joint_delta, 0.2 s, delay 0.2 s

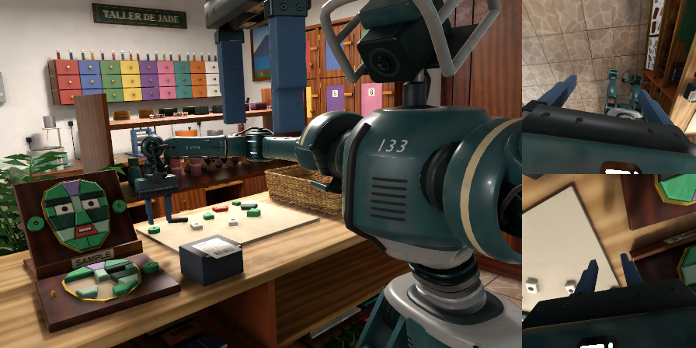R joints 69 82 -64 73 -94 94 -109, 401 -607 101, 0 0 -100, 99 16 0, 41. L joints -28 141 58 82 134 -109 37, 408 253 423, 0 0 -100, 0 -100 0, 110. Torso joints 378. Base. Camera 528 572 438, -35 -92 -19, -93 36 -5

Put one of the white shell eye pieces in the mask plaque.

R454589485451551451388500 B500500500
